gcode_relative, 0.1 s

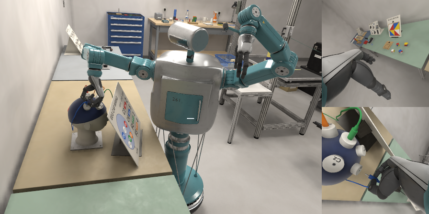R 448 -439 273, 35 -57 -74, 11 81 -58, 1, tips 19 34 107, 19 56 108, 7 45 63. L 429 194 512, 0 0 -100, -100 0 0, 96, tips 15 12 123, 21 -106 124, 4 -106 125. Base. Camera 1408 1 793, -89 -9 -45, -14 99 8

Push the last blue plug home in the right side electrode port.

T1 G91 G1 X-3.2 Y-1.1 Z-2.9 A0.3 B-0.6 C0.3 S0.0
